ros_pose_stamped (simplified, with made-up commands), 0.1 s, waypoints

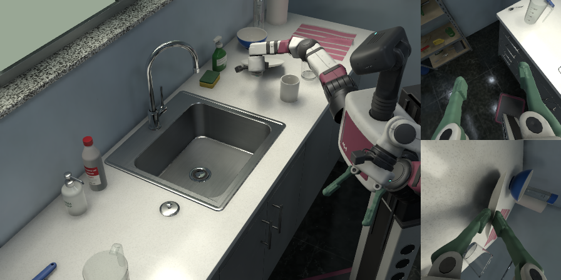R 138 -804 982, -33 -77 -54, -22 -50 84, 3. L 300 295 1283, 61 23 -76, 44 -89 9, 100. Camera 780 992 2163, -17 -75 -64, -97 25 -3
right_pose: {position: {x: 0.1382, y: -0.8042, z: 0.9825}, orientation: {x: 0.861, y: -0.177, z: -0.093, w: 0.469}}
right_gripper: {position: 0.0033}
left_pose: {position: {x: 0.2996, y: 0.2953, z: 1.2827}, orientation: {x: -0.909, y: -0.230, z: -0.346, w: 0.038}}
left_gripper: {position: 0.1000}

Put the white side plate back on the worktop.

right_pose: {position: {x: 0.1381, y: -0.8040, z: 0.9639}, orientation: {x: 0.861, y: -0.176, z: -0.093, w: 0.468}}
right_gripper: {position: 0.0000}
left_pose: {position: {x: 0.3002, y: 0.2965, z: 1.2815}, orientation: {x: -0.909, y: -0.230, z: -0.346, w: 0.038}}
